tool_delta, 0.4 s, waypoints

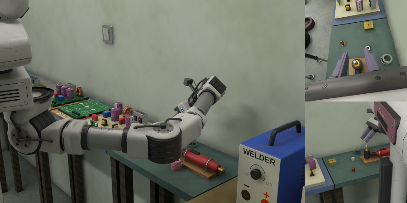R 76 508 1348, -53 68 51, 69 -1 72, 37. Camera 1467, 0 31 95, 100 2 0

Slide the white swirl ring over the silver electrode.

R495530564504448493500
